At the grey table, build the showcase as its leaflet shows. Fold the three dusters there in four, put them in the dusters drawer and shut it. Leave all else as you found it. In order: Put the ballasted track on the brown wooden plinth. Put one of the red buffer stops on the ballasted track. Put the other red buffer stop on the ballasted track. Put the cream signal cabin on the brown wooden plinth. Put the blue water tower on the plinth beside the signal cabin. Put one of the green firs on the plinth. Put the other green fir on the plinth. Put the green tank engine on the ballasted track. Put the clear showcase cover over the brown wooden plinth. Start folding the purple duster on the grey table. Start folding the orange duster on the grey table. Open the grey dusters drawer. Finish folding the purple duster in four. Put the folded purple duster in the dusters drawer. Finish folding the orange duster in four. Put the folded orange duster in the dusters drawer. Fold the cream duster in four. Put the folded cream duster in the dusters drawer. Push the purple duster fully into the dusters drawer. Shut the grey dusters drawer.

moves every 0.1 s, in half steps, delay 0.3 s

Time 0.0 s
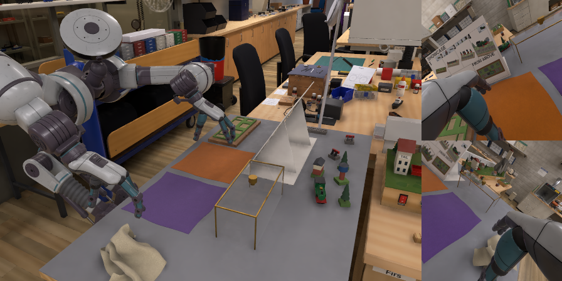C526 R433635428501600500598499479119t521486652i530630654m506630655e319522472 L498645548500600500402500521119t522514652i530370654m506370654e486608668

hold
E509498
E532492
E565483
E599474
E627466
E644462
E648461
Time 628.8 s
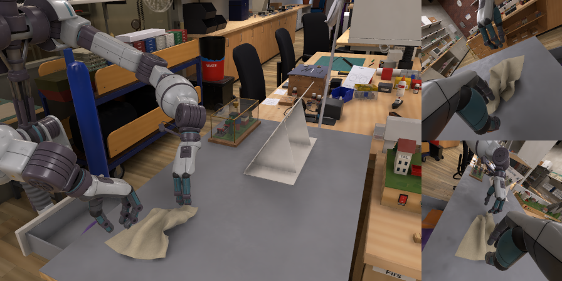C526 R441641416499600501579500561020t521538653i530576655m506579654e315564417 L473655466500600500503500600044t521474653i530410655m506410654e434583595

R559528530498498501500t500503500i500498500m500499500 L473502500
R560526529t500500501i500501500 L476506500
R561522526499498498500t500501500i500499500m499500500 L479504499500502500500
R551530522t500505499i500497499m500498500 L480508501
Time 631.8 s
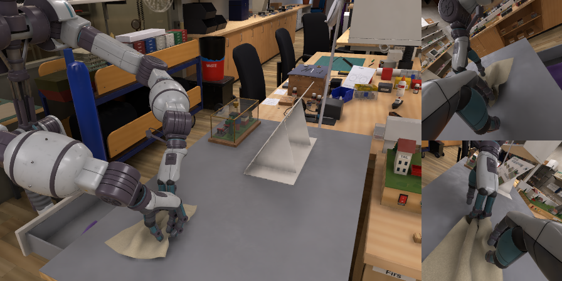C526 R464660427500600500577500564014t521540653i530575654m506576654e343574433 L463661466500600500505500600044t521474653i530410655m506410654e433586597

R500508500 L500508500
R500508500 Li499499500
R500508500i500500501
L502506499503498501500
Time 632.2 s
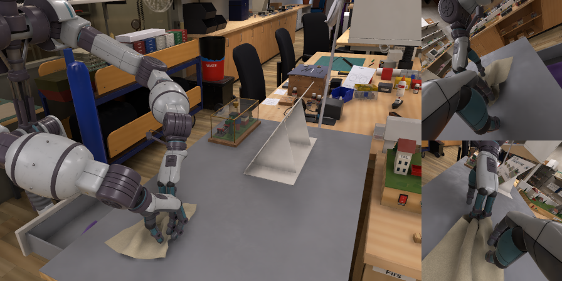C526 R464661427500600500577500564014t521541653i530575654m506576654e343575434 L463662466500600500505500600044t521474653i530410655m506410654e432587597

L502506499
hold
Ri500502500 L503506501i500499500
Rt500500499
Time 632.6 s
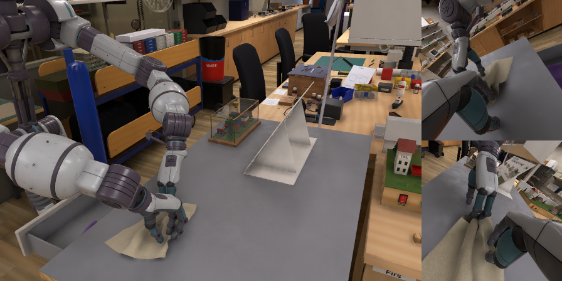C526 R465661427500600500577500564014t521540654i530574655m506576654e344575434 L463662466500600500504500600044t521474653i529410655m506410654e432587597

hold
L501506502
R499506498 L498506505
Rt500501500i501500500 L494504510i501499500m499500501
R500504500t500505499i500498499m500499499 L490504511i501500500
R500504500t501508498i500495499m500498499 L485504516
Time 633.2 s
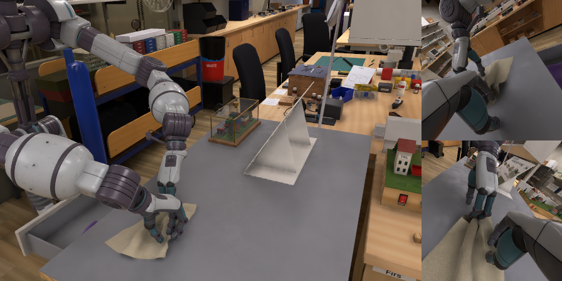C526 R465661427500600500577500564014t521540653i530575654m506576654e343575434 L463662466500600500504500600044t521474653i529409654m506409654e432587598

L480504518
L479504521i500501500m501500500
Rt500501500i500499500m500499500 L477506522
R500504500t500499500 L475506523
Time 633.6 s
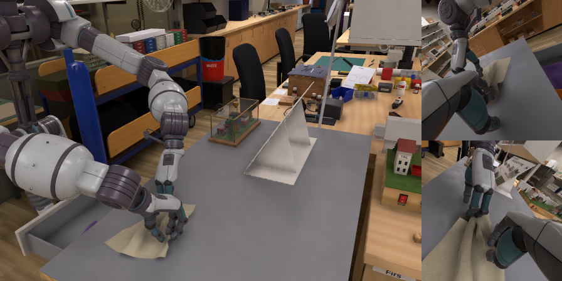C526 R465661427500600500577500564005t522547651i530571653m506574653e343575434 L460662469500600500504500600044t521474653i530409654m505410655e433588602

Rt500498501i500501500 L474506525
R500506500t499497501 L474506525
Rt499497502i500502501m500501501 L476506525
Rt499497501i500503501 L476506525
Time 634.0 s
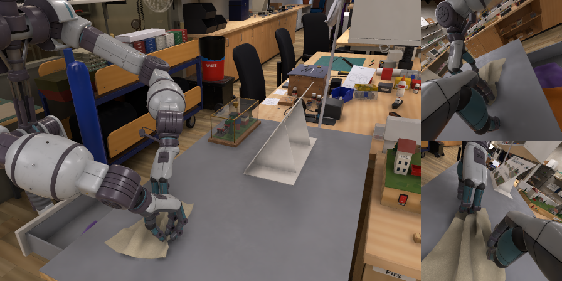C526 R464661427500600500577500564004t522547651i530571653m506573653e343575434 L455662474501600500504500600044t521474653i530410654m506410654e434589608

R500508500 L475508523
Ri500502501m500499500 L475508523
L477508522m500500501
L477508522
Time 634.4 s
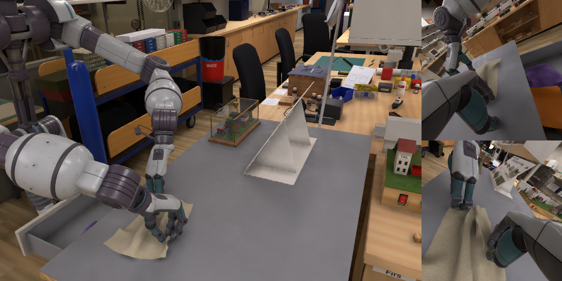C526 R464661427500600500577500564007t522545652i530571653m506574654e343575434 L450662479501600500504500600044t521474653i530410654m506410654e434590614

R499506498t500498501i500503501 L479508521t501501500i499500500
Rm500501500 L482508518
Rt500498501 L486508513m500499501
R502508499 L490506511
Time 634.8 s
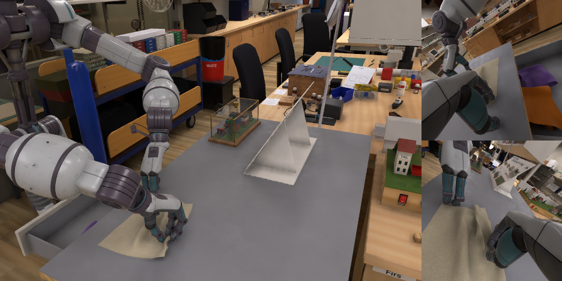C526 R464661427500600500577500564007t521544652i530571654m506573654e343575434 L445662483501600500504500600044t521474653i530410654m506410654e434591619

L492506511
R500506500 L495506507
Rm500499500 Lm501499500
L498506501
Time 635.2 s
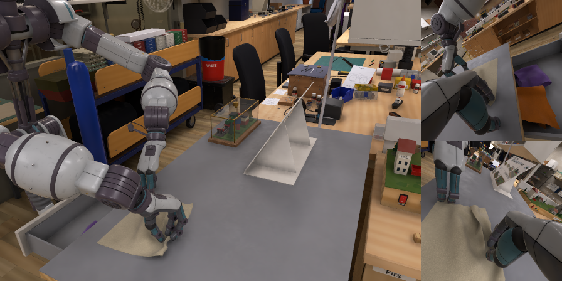C526 R464661427500600500577500564008t522544653i530571654m506574654e344575434 L443662485500600500504500600044t522475653i529409654m506410655e434591622

hold
Li501500500
Ri500502501 Lt500499500
R502502499 L500500500t499500500m500498501
R500492500 L500492500
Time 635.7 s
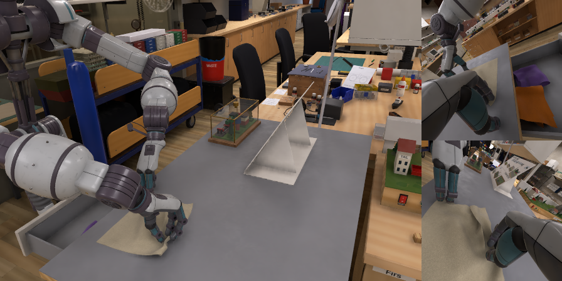C526 R464661427500600500577500564008t522544653i530571654m506573654e343575434 L443662486500600500504500600045t522475653i530409654m506410654e434591623

R500478500m500501500 L499478498m499498501
R499462498 L501466497m499500500
R490460498500506500500t500496500i500504500m500504500 L502468495500492500500
R474474497500516500500 L505482491500480500500m500501499
R461490497500526500500 L505494487500472500500
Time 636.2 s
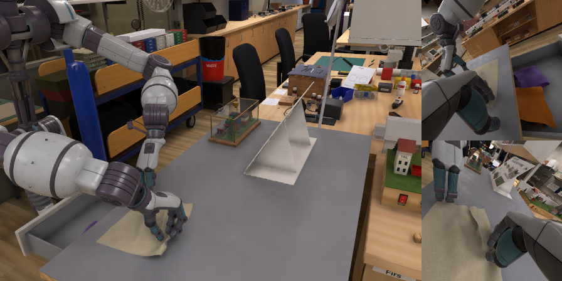C526 R465655427500600499577500564010t521543653i530573655m506574654e342573432 L443657485500600500504500600045t521474653i530409654m506408655e435590623

R452496492502530499500t500495500i500505500m500504500e426480456 L507496483500468500500t501500500
R450496493502532499500t500497500i500503500m500503500 L509494482500468500500
R448500494502532499500t500494500i500506500m500505500 L508496485500468500500t500501500
R449500496502532499500t500498500i500502500m500502500 L508498485500470500500
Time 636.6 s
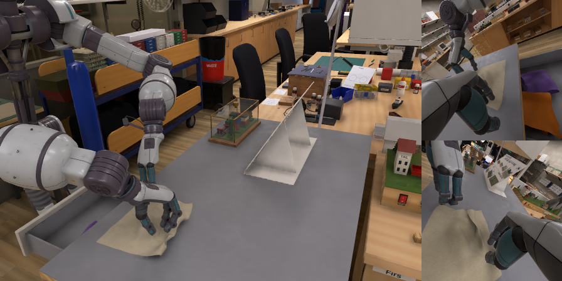C526 R457652426500600499587500549021t521537653i530579654m506579654e330569424 L444655482500600500484500599045t521475653i530409654m506409654e435590622

R450498493500532500500t500496500i500504500m500504500 L508500485500470500500
R451498495500532500500i500502500 L507500483499470498500
R452502496503532501500t500495500i500505500m500505500 L506502484499468498500e492514479
R453508500503532501500t500492500i500507500m500507500 L504506485500468500500
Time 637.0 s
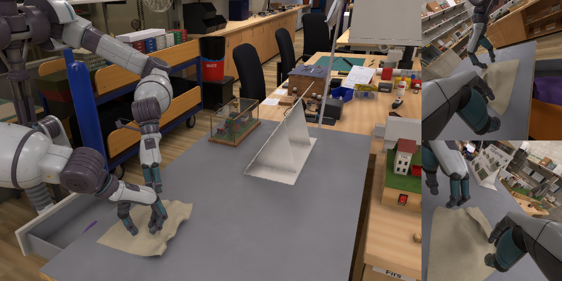C526 R448652425500600499595500530028t521534653i530582655m506582654e316564418 L446654480499600500465499594045t521475653i530409654m506409654e433593619

R456510505500532500500i500507500m500507500 L504506485500468500500
R460510510500534500500e462488489 L503506483502470499500
R461514512500534500500e466494494 L504508485501470497500
R463514511500532500500 L504510485501470497500
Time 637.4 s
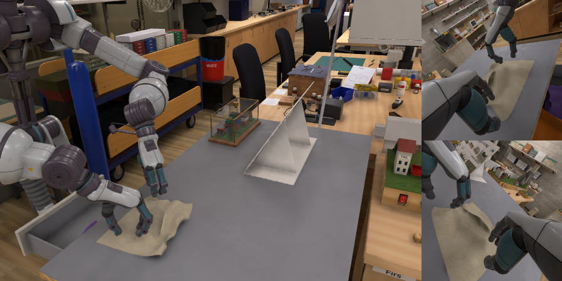C526 R438652425500600500600500507042t521527653i530590655m506590654e305561414 L447654476499600500445500583046t521475653i530409654m506409654e431596614

R466514512500528500500 L504508485500472500500
R469514508501526502500 L503508488500476500500
R477510509501520502500 L502508490500480500500
R487504504500512500500 L502504495501488497500
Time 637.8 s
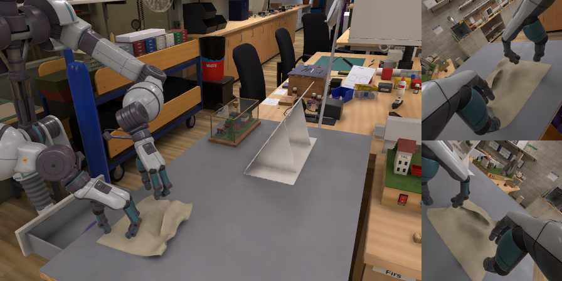C526 R430655427500600500599500485046t521525653i530591655m506592654e298561413 L448656473499600500429499570046t521475653i530409654m506409654e428600608

R493502503 L501502497
R496502502500502500500
L500500500500500500500
hold
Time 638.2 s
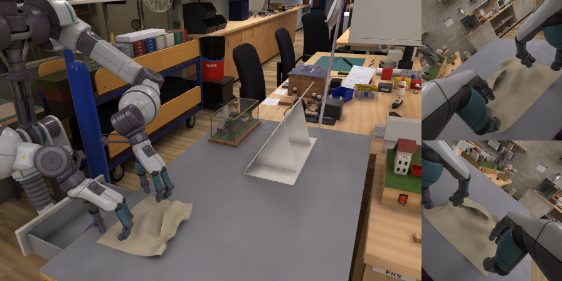C526 R427656428500600500597500475046t521525653i530591655m506592654e295563413 L449656472500600500422500563046t521475653i530409654m506409654e426601605

L500502500
hold
hold
L500502500
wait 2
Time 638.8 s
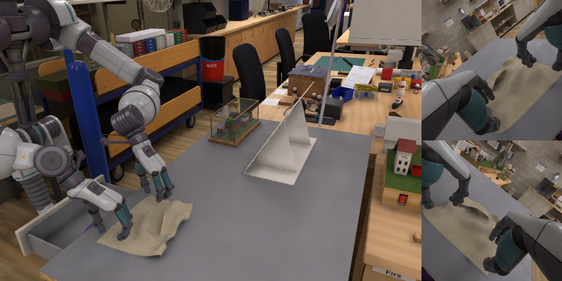C526 R427656428500600500597500474046t521525653i530591655m506592654e295563413 L449657472500600500422500563046t521475653i530409654m506409654e426601605

L501502502
hold
L500502500
R502504499 L497506499500498500500
R502510499500502500500 L497510499500496500500
R501514497 L497514499
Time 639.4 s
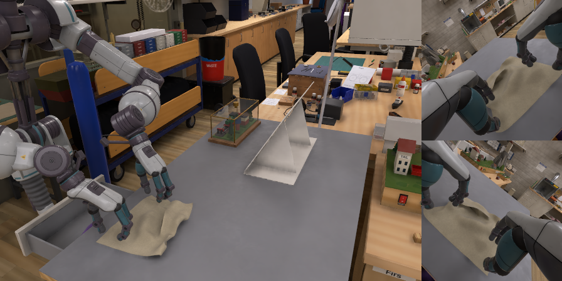C526 R427656428500600500597500474046t521525653i530591655m506592654e295563413 L449657472500600500422500563046t521475653i530409654m506409654e426602605

R501512497500504500500 L496514497500496500500
R504510498 L496514497500496500500
R502512499500504500500 L495514498500496500500
hold
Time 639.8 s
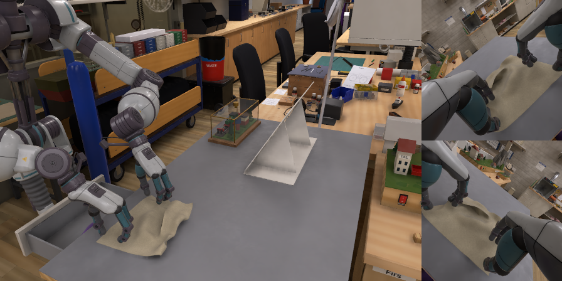C526 R427658428500600500596500473046t521525653i530591655m506592654e296564413 L448659472500600500421500561046t521475653i530409654m506409654e425603604

hold
hold
hold
hold
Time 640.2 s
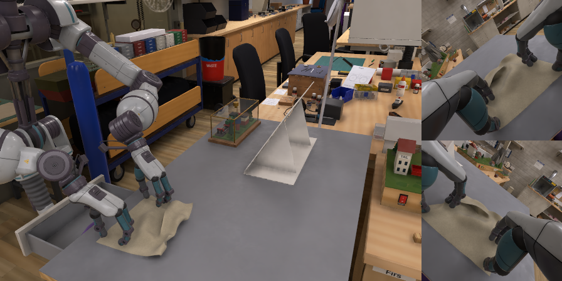C526 R428660427500600500596500471046t521525653i530591655m506592654e296565414 L448661471500600500420500559046t521475653i530409654m506409654e424604603

R500502500 L500502500
R500508500 L500506500
R500514500 L500514500
R501516502 L500516500
R500514500 L500514500
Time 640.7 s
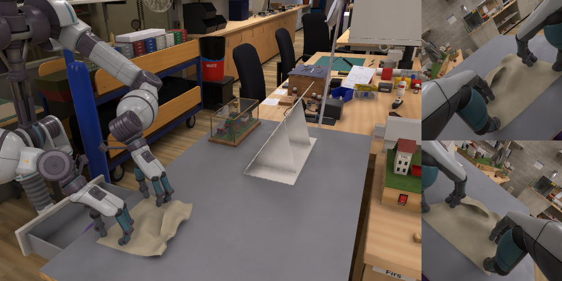C526 R427661427500600500596500471046t521525653i530591655m506592654e296565414 L448662471500600500420500559046t521475653i530409654m506409654e424604603

Rt501500500
R500512500m500500501 Lt501500500m500499501
Ri500499500 L502512499
Li499500500
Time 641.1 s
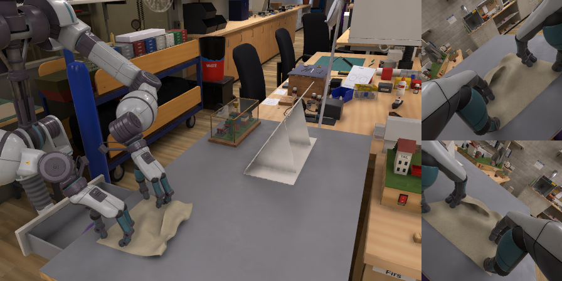C526 R428661428500600500596500471046t520525653i530592655m506592654e297566414 L447662471500600500420500560045t521475653i530409654m506409654e423605603

R500510500t502500501 L503510501
R500508500m500500501 L503508501
Rt503500501 Li500499500
Lt502501501m501499501
hold
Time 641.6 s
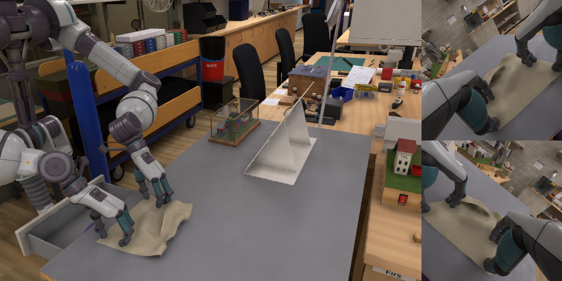C526 R428661428500600500596500471046t520525653i530591655m506592654e297566414 L447662471500600500420500560045t521475653i529409654m506409654e423605603

Rt503500500
Lm500499501
R500508500501500502500 L502508499501500502500i500501500
Rt503500500
hold
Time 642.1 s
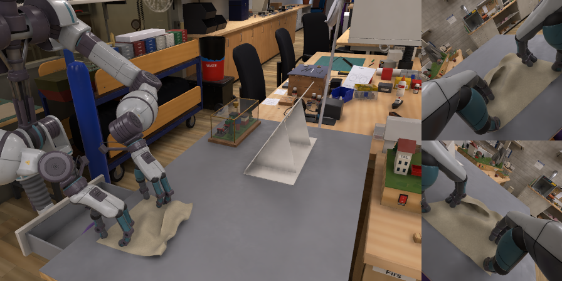C526 R428661428500600500596500471046t521525653i530591655m506591655e297566414 L448662471500600500420500560045t521475653i530408654m506409654e423605603

hold
R499510498t501500500 L500508500
Rt500499500 Lm499498501
hold
Rt499500500
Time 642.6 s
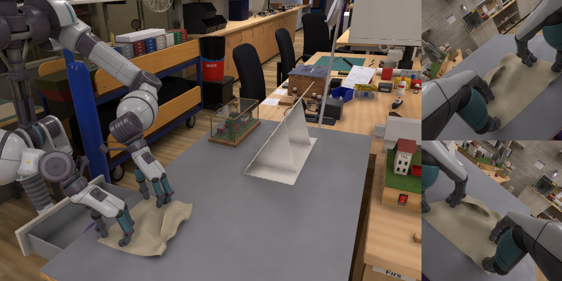C526 R428661428500600500596500471046t523524653i530591655m506591654e297566414 L448662471500600500420500560045t522475654i530409654m506409654e423605603

hold
Lt500501499
Rt499502500i500498500m500499500 Lt500497499i500501500m500501501
Rt499505500i500495500m500495500 Lt500494499i500504500m500505500
L500510500t500496500
R498512501t499505500i500495500 L500512500t500497500i500504500m500505500
Rt500505500i500495500m500496500 Lt499497500i500504500m500504500
Rt500505500i500495500m500496500 Li500504500m500504500
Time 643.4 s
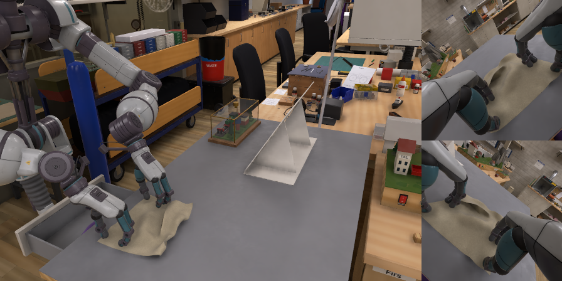C526 R428661428500600500596500471039t522527653i530588655m506587654e297566414 L448662471500600500420500560038t522471653i529412654m505413654e423605603

R497512499t500505500i500494500m500496500 Lt500497500i500505500m500504500
Rt500505500i500493500m500495501 L501512502t500497500i500505500m500504500
Rt500505499i500493499m500495500 Lt500496501i500506500m500504501
R496512500t500505500i500492499m500495500 Lt500496500i500506499m500504500
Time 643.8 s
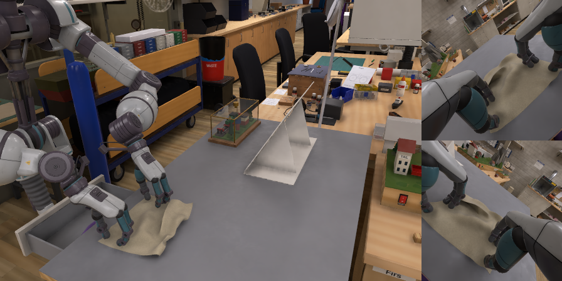C526 R428661428500600500596500471032t522532654i529586655m506582654e297566414 L448662471500600499420500560033t521469653i529414655m506418654e423605603

Rt500505500i500492499m500494500 L499512503t500495500i500507499m500505500
L501510502t500495500i500506500m500505500
Rt500504500i500495500m500495500 Lm500504500
R501510497t500505500i500495500m500495500 Lt500495500i500504500m500504500
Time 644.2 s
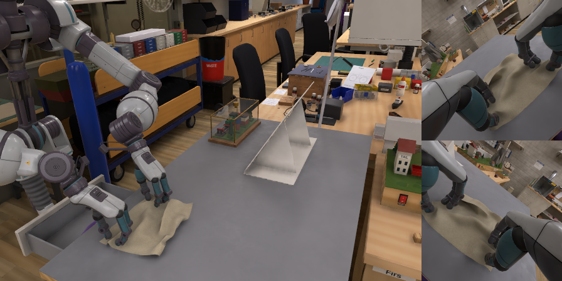C526 R428661428500600500596500471019t522538653i529579655m506576654e297566414 L447662471499600500420500560023t521465653i529420654m506423654e423605603

Ri500495500m500495500 Lt500494500i500506500m500505500
R499510498t500506500i500494500m500495500 Lt500493500i500506500
Rt500507499i500495500m500495500 Lt500493499i500506499m500505500
Rt500507499i500494500m500495500 Lt500491499i500507499m500505500
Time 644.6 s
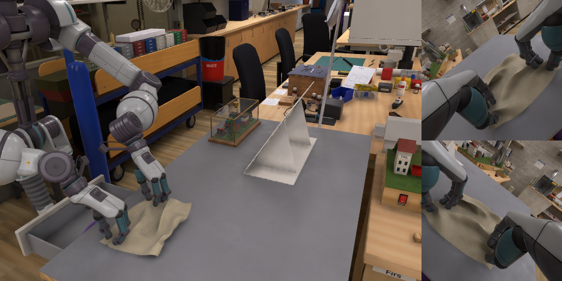C526 R428661428499600500596501471010t522540654i529573655m506570654e297566414 L447662471499600500420499560015t521462654i529425655m506428654e423605603

Rt500508499i500494500m500495500 Lt500491499m500505500
Ri500494500m500495500 Li500505500m500505500
Rt500508499i500494499 Lt500493499i500505500m500505500
R499512498 Lt500492499i500505500m500504500
